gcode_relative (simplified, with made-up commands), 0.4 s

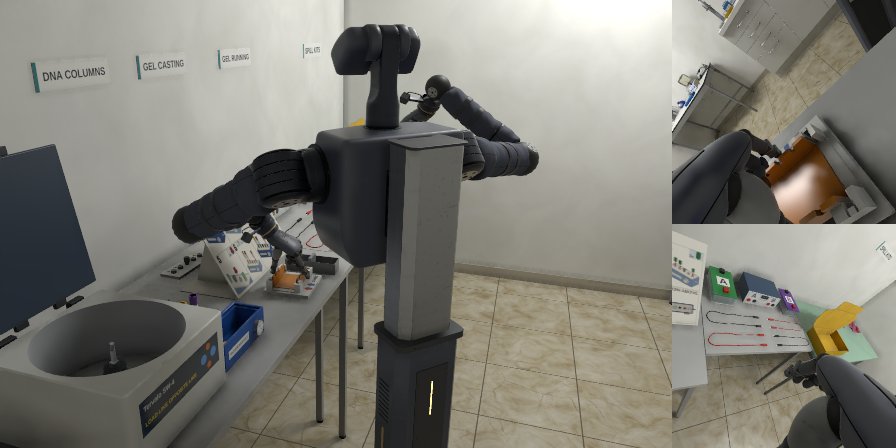R 480 -376 392, 0 0 -100, 100 0 0, 96, tips 15 -12 123, 21 106 124, 4 106 125, -13 107 122, -28 104 102. L 491 35 48, 16 -13 -98, 66 75 1, 65, tips 15 7 124, 15 -101 125, 6 -44 67, -10 -40 60, -22 -41 53. Base. Camera -952 634 750, 84 -44 -33, -46 -89 0

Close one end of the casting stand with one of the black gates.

T2 G91 G1 X0.1 Y0.3 Z35.3 A0.0 B0.0 C0.0 S64.3
T2 M100 (middle) 0.0 0.3 4.8
T2 M100 (ring) 0.1 0.0 2.9
T2 M100 (little) -0.2 0.1 3.2
